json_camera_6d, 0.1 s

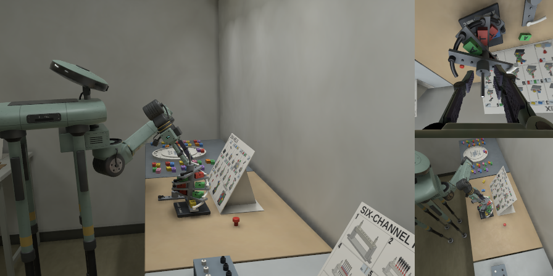R -91 89 1557, 54 84 11, 12 -20 97, 41. Base. Camera 1478, -2 -98 -20
{"arm": {"position": [-0.091, 0.089, 1.557], "rotation": [-0.834, 0.510, 0.210, 0.122, -0.201, 0.972], "gripper": 0.041}, "base": [0.000, 0.000, 0.000]}

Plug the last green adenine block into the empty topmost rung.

{"arm": {"position": [-0.108, 0.056, 1.579], "rotation": [-0.873, 0.475, 0.109, 0.015, -0.198, 0.980], "gripper": 0.036}, "base": [0.000, 0.000, 0.000]}
